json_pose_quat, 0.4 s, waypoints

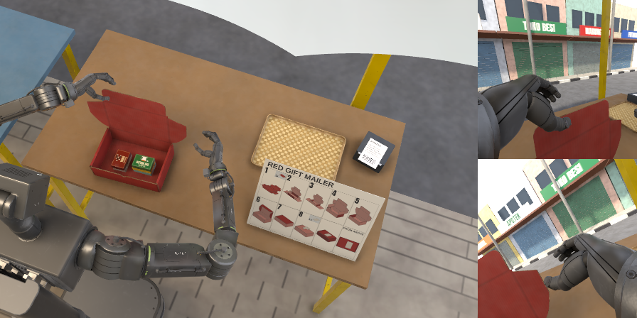R 603 -253 1024, 35 92 -17, 91 -30 27, 40, tips 12 13 104, 18 65 105, 3 66 105, -10 66 102, -23 67 92. L 601 74 1162, 28 -71 -64, -90 3 -43, 41, tips 13 -13 104, 18 -66 105, 3 -66 105, -11 -67 102, -23 -69 92. Base. Camera -167 -603 2533, 44 12 -89, 33 -94 4
{"right": {"position": [0.603, -0.253, 1.024], "rotation": [0.287, -0.564, -0.516, -0.577], "gripper": 0.040, "thumb": [0.012, 0.013, 0.104], "index": [0.018, 0.065, 0.105], "middle": [0.003, 0.066, 0.105], "ring": [-0.010, 0.066, 0.102], "little": [-0.023, 0.067, 0.092]}, "left": {"position": [0.601, 0.074, 1.162], "rotation": [0.124, 0.566, -0.707, 0.406], "gripper": 0.041, "thumb": [0.013, -0.013, 0.104], "index": [0.018, -0.066, 0.105], "middle": [0.003, -0.066, 0.105], "ring": [-0.011, -0.067, 0.102], "little": [-0.023, -0.069, 0.092]}, "base": [0.000, 0.000, 0.000]}

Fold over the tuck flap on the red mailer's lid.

{"right": {"position": [0.612, -0.249, 1.008], "rotation": [0.371, -0.519, -0.495, -0.590], "gripper": 0.039, "thumb": [0.013, 0.014, 0.104], "index": [0.018, 0.066, 0.105], "little": [-0.023, 0.068, 0.092]}, "left": {"position": [0.614, 0.061, 1.154], "rotation": [0.192, 0.625, -0.649, 0.388], "thumb": [0.013, -0.012, 0.104], "middle": [0.003, -0.065, 0.105], "little": [-0.023, -0.068, 0.092]}, "base": [0.000, 0.001, 0.000]}
